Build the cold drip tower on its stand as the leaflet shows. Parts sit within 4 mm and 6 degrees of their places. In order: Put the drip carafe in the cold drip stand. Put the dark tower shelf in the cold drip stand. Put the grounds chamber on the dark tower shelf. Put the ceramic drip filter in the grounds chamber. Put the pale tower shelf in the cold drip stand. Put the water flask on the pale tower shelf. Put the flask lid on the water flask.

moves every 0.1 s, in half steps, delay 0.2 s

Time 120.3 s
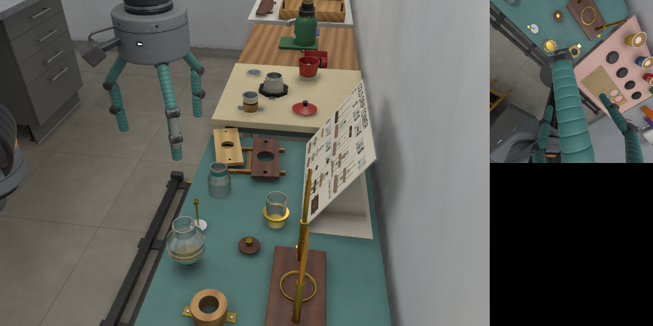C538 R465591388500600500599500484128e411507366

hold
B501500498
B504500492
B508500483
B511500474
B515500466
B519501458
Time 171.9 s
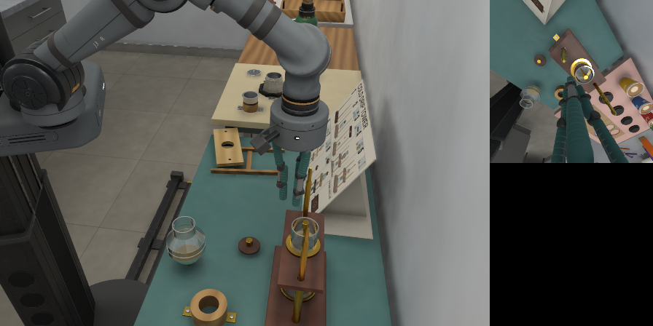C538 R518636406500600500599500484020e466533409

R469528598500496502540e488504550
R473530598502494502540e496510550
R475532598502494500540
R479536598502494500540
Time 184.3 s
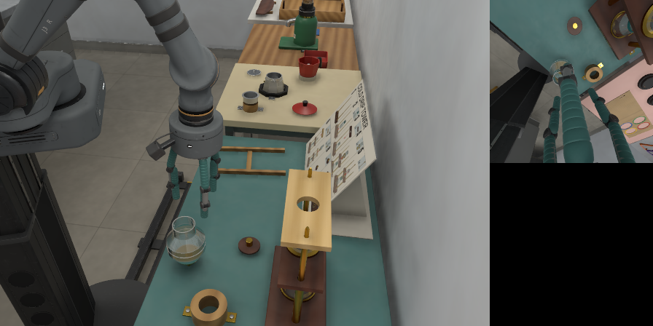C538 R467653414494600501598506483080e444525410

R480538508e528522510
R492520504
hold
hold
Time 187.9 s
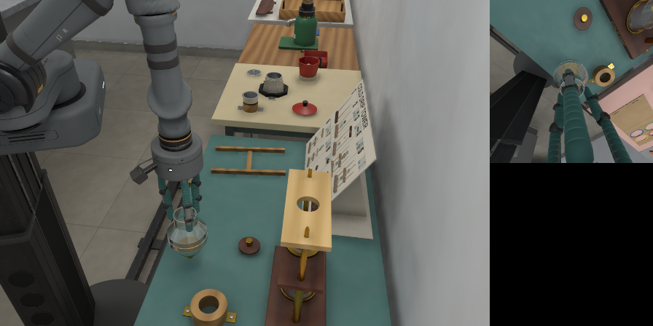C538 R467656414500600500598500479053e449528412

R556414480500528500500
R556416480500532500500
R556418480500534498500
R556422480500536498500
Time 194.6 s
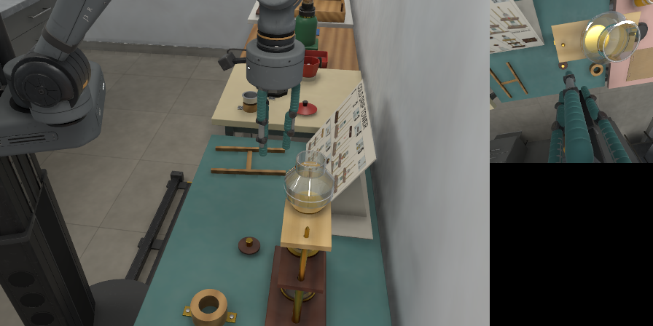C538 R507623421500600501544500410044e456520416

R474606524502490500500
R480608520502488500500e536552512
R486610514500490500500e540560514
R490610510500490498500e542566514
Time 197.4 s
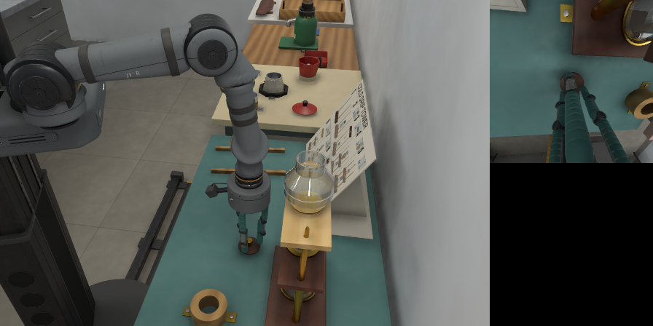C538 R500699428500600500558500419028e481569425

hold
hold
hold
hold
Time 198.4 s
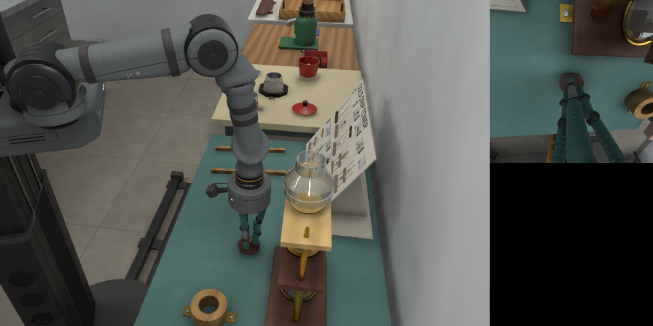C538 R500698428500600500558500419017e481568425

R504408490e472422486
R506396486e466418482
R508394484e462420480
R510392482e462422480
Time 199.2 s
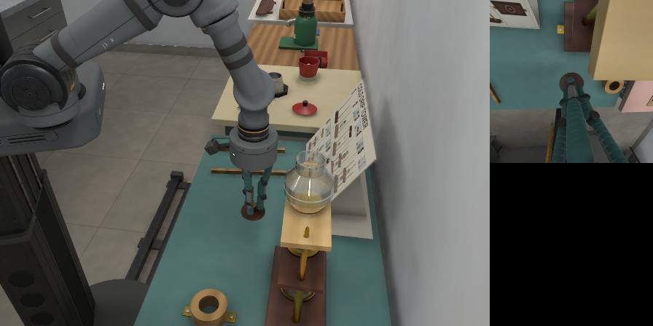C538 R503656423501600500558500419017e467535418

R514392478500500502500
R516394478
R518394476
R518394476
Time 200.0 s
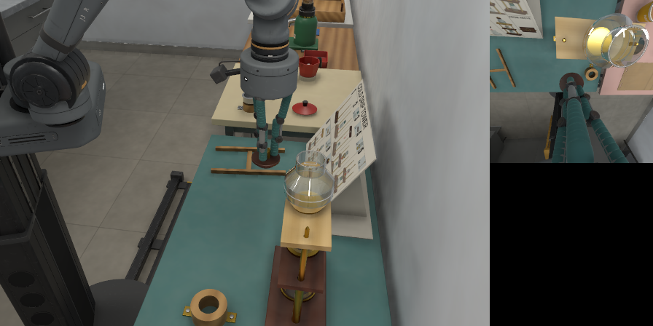C538 R509613413500600501558500419017e453518413

R556428450
R564460440
R564488438
R548512452
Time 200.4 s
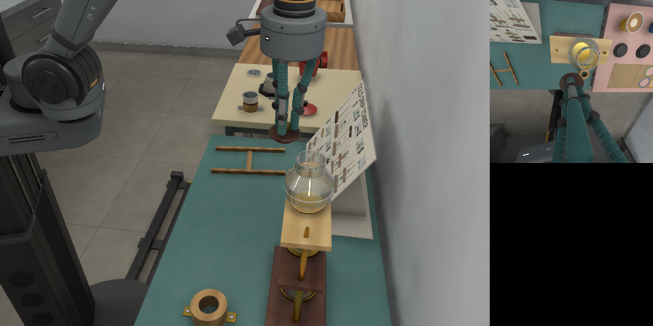C538 R520594402499600501558501419017e463521410

R530522470
R514516486
hold
hold
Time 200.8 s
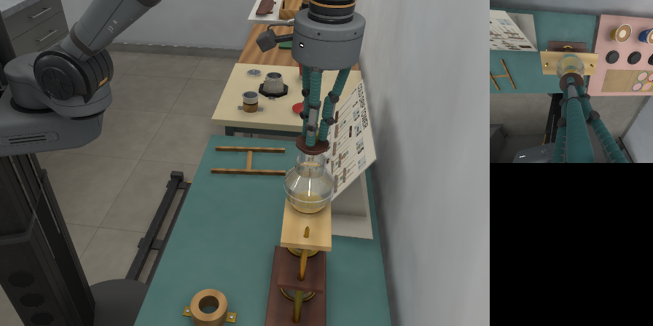C538 R527597394499600501558501419017e471528407

hold
R496508502
R492514504
R492518502
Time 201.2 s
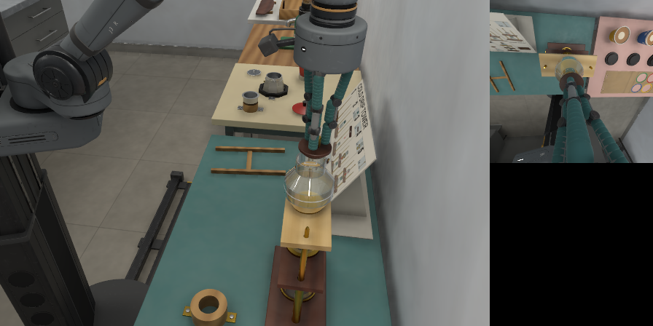C538 R527598394499600500558501419017e470528407

R496520500
R504518500
R508512498
R506506498
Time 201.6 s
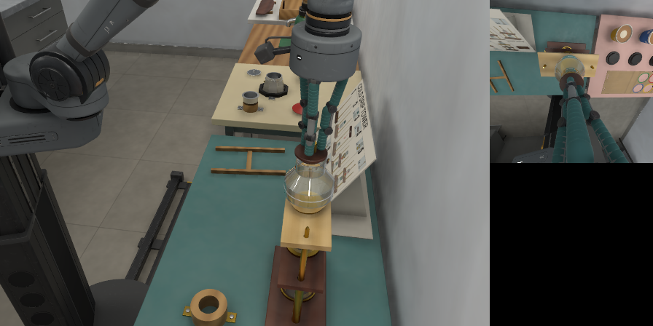C538 R526602395499600500558501419017e469527407

R504504500
hold
hold
hold
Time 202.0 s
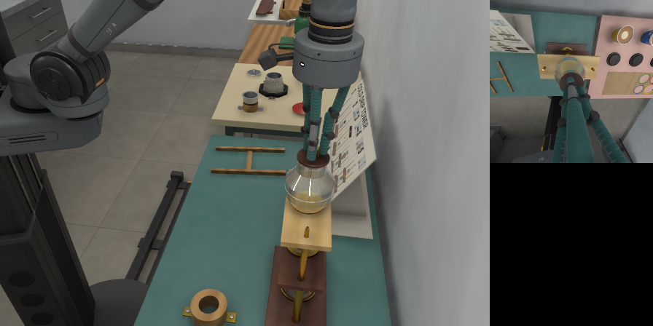C538 R528603395500600500558501419016e470528407

R500500500500500500510
hold
hold
hold
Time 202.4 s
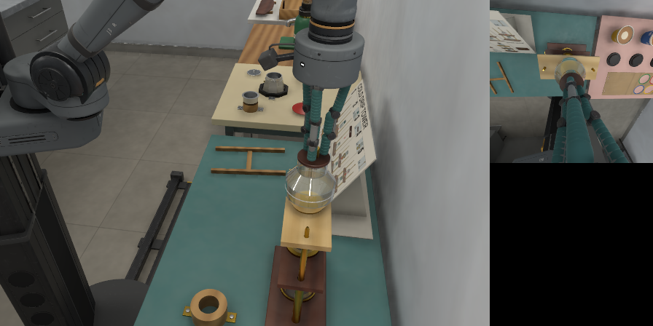C538 R528603395500600500558501419024e470528407

hold
R500500500500500500492
hold
hold
hold
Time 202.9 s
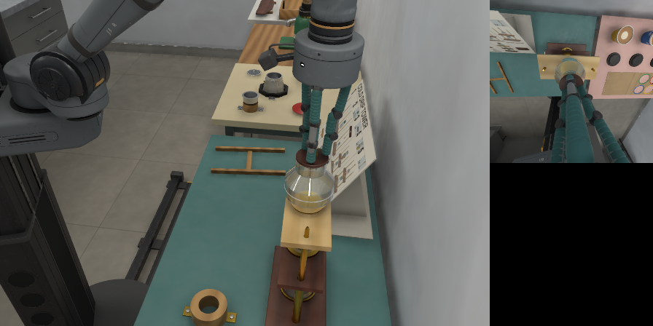C538 R528603395500600500558501419024e470528407

hold
hold
R500500500500500500513
hold
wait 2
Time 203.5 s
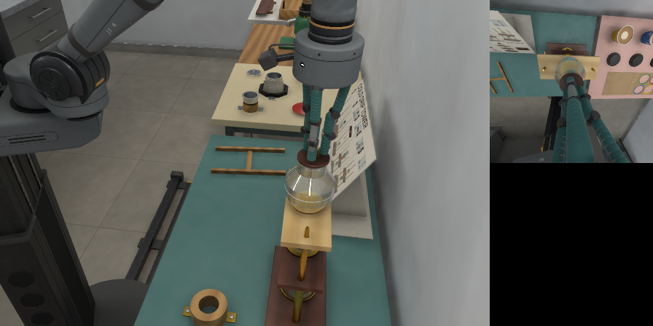C538 R528603395500600500558501419022e470528407

hold
hold
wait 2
R500482500
R500462500
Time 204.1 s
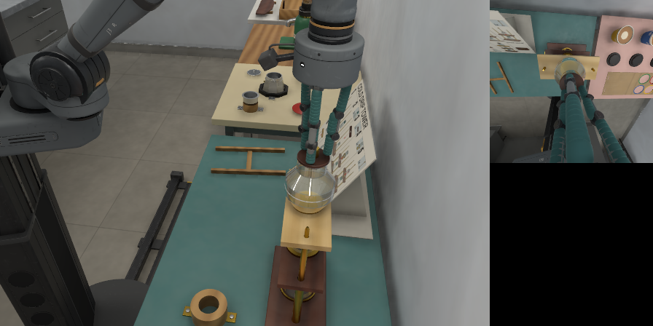C538 R528603395499600500558501419032e470528407

R496442500
R486434502
R464444506e470476502
R440462510
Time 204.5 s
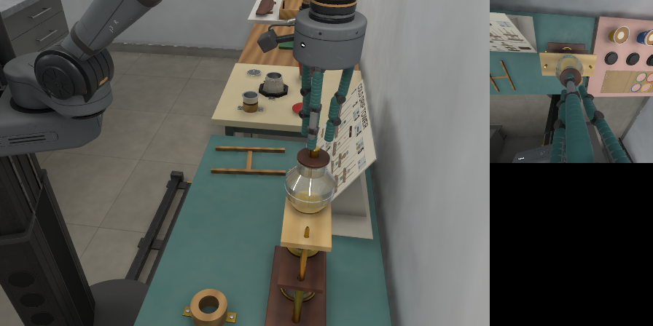C538 R527592395500600500558500419032e470526408

R416476513
R406484515
R408490517
R416492517
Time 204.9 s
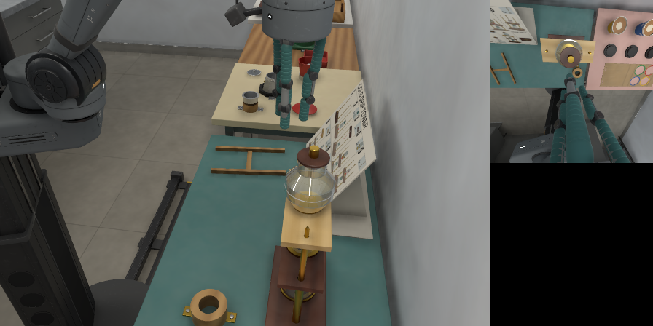C538 R508586398500600500558500419032e453516409

R436494512
R456496508
R480498504
hold
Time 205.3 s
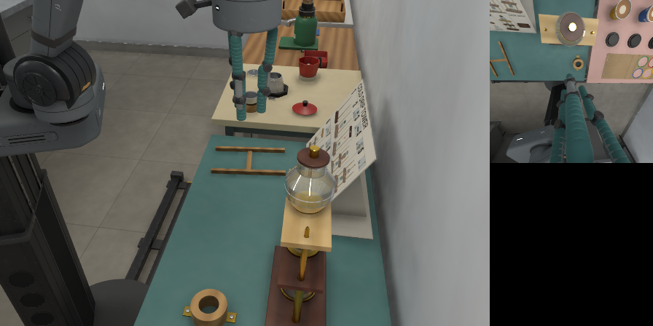C538 R496584400501600500558500419032e438510410

hold
hold
hold
hold
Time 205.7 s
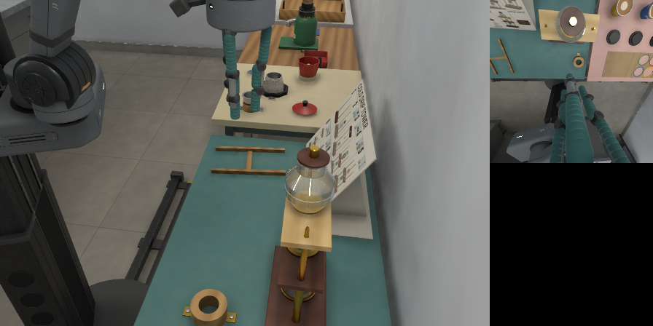C538 R496584400500600500558501419032e438510410

hold
hold
hold
hold
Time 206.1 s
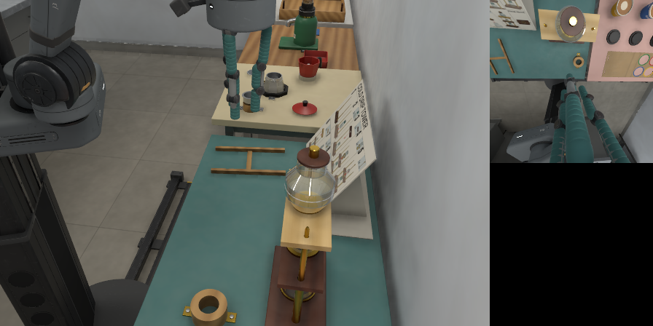C538 R496584400499600500558501419032e438510410

hold
hold
hold
hold
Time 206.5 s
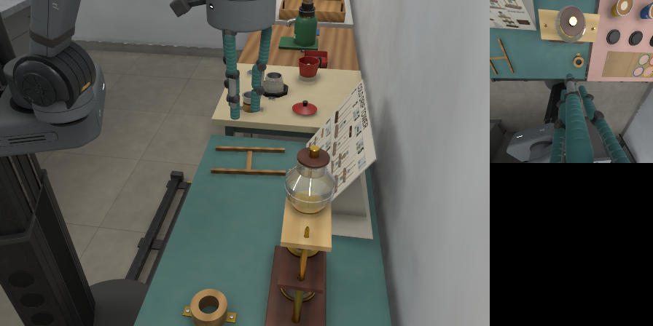C538 R496584400500600500558501419032e438510410

done
